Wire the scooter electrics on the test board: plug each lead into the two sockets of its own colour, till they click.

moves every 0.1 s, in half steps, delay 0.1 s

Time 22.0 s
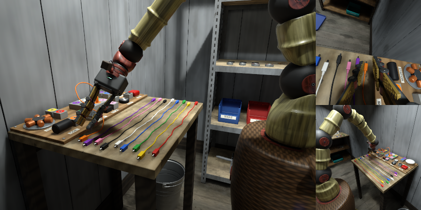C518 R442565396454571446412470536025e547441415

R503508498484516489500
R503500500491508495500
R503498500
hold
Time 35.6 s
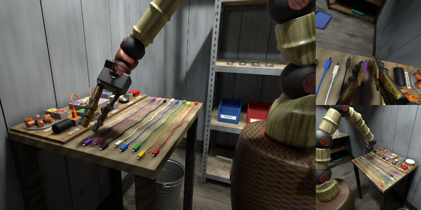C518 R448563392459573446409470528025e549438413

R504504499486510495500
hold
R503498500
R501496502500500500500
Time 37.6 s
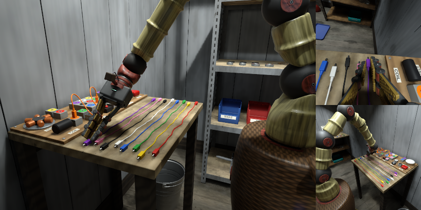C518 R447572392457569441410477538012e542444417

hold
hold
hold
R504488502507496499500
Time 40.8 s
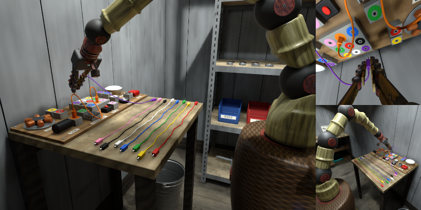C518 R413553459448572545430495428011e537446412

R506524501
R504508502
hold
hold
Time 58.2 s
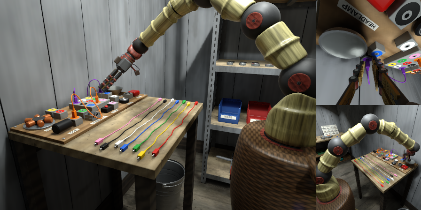C518 R429561508433571478529498404022e543461460

R503438498
R494426495
R483422491
R482428484496502498500
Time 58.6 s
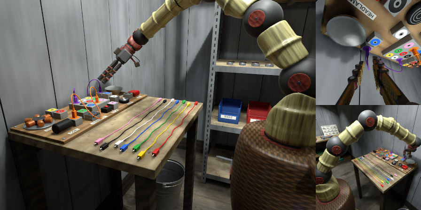C518 R429549508433571478529498404025e545457457

R490430477492508496500
R505442461487514490500
R515462441482520486500
R519482427478524484500
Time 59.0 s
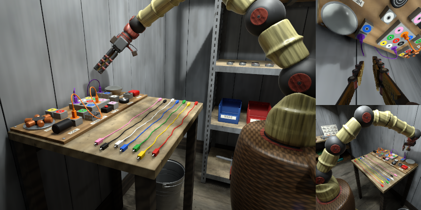C518 R427537502435573478522490403025e547452453

R522494424476524483500
R522496424475524481500
R522498424475524481500
R521500423475524484500
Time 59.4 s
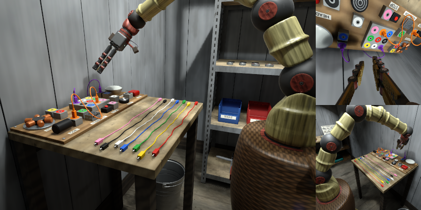C518 R431536487440577477502472404025e551444444

R522498424475524484500
R521498426475524481500
R522498427475524481500
R521498426476524483500
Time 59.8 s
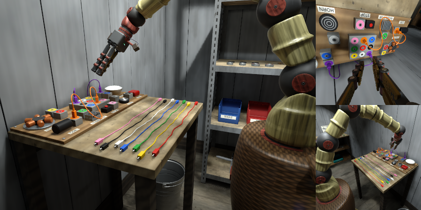C518 R435536471445579474480457412025e554439437

R522500427476524483500
R522500427475524484500
R523506429474524482500
R520512428474524482500
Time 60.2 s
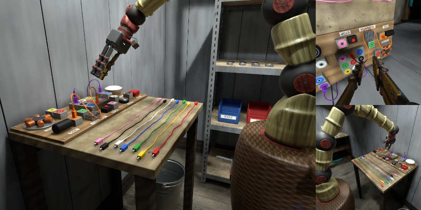C518 R439537456450581470460447425025e556436430

R520518431476524483500
R518520432476524483500
R520522434476524483500
R521522433474524482500
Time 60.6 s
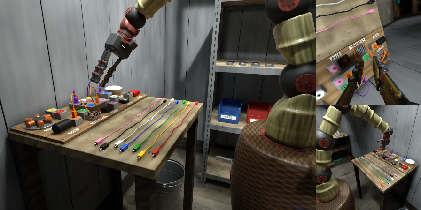C518 R443541442454581464441442444025e558434426

R522522434475524484500
R521522436475524484500
R520524434476524483500
R520524434476524483500
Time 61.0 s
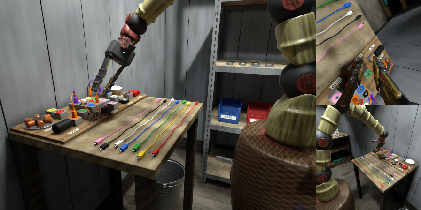C518 R447547428457580458426442466025e558433422

R521524433475524484500
R521522436475526484500
R521522436474526482500
R521522436475524481500
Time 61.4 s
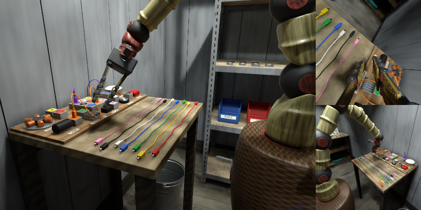C518 R450552414458578453415448490025e557433419

R521524436476524483500
R520528438475524484500
R520530438475524484500
R518532448475524484500
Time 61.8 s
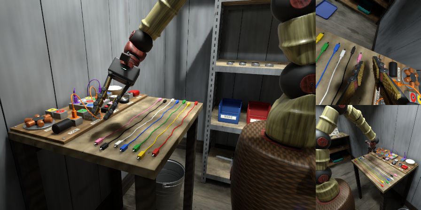C518 R454558401459574447410460514025e556434416

R513532462476524483500
R510528477478522484500
R507518487481518489500
R505508494487512493500
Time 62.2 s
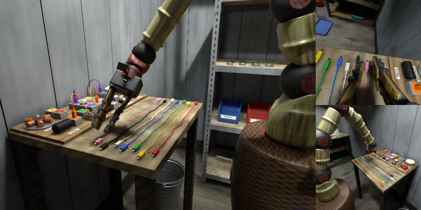C518 R456565393458570442410474534025e552436415

R503500498495506496500
hold
hold
hold
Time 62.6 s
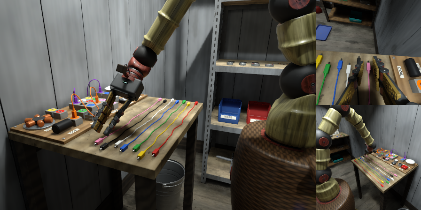C518 R456566392457569441411478539025e551437416

hold
hold
R504496505
hold
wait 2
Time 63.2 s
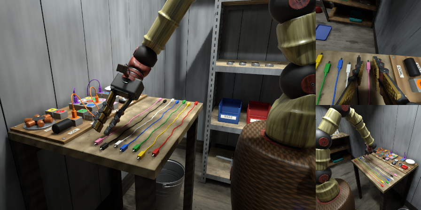C518 R456566393457569441411478539025e551437416

R498506504500500500492
R495516504
R496522505
R500520503
R503516500
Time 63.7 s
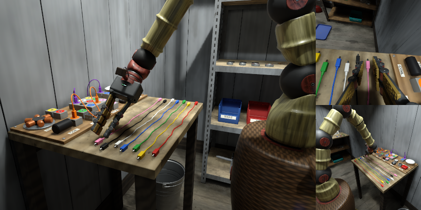C518 R455569393458569441410478539025e548439417

R503510500500500500492
hold
hold
R503498500
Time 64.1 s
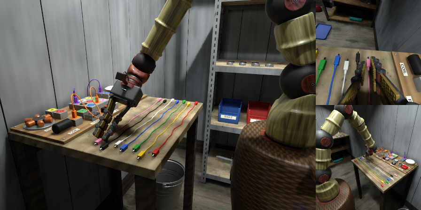C518 R455572393458569441410478539014e546441417

R503498500501500502486
hold
hold
hold
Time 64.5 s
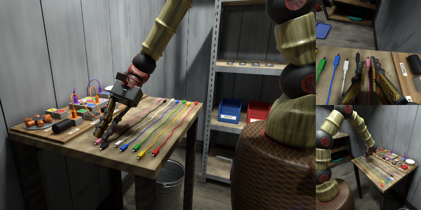C518 R455572393457569442411477538012e547441417

hold
hold
hold
hold
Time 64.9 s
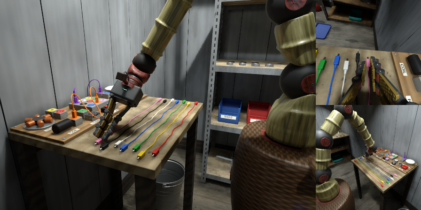C518 R455572393457569442411477538011e547441417

R502488503506494501500
R502474506514490505500
R497450512523486507500
R497432522529482508500
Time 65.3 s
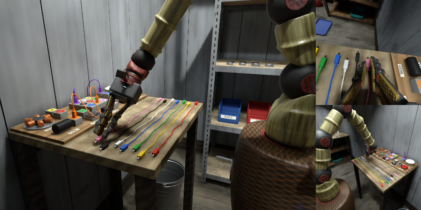C518 R455569394459572444409473533011e548439416

R494424535532480508500
R492430545532480508500
R489438551532480508500
R489442554533480510500
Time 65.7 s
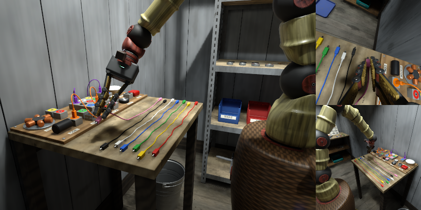C518 R454555402461581455408463513011e558432413

R490444556533480510500
R491446557532480508500
R490446559532480508500
R490450559532480508500
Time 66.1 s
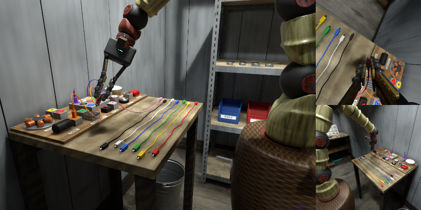C518 R451544415461587471411456487011e565428412

R490454561533480510500
R490462566533480510500
R490472571533480510500
R489480574532480508500
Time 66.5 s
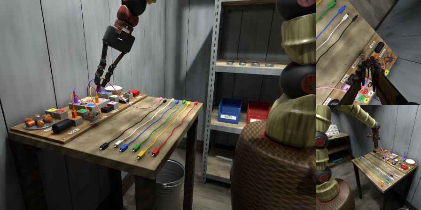C518 R449537426459590483417456467011e567427412

R488486575532480508500
R488490575533480510500
R488492575533480510500
R488492575533480510500
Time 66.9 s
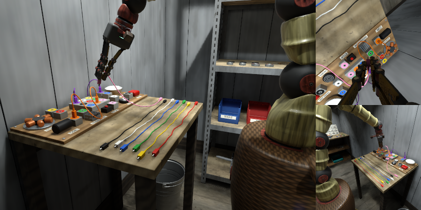C518 R446535442455589497426461446011e567427414

R488494575533480510500
R489496577531480511500
R489500577531482511500
R491510576533482510500
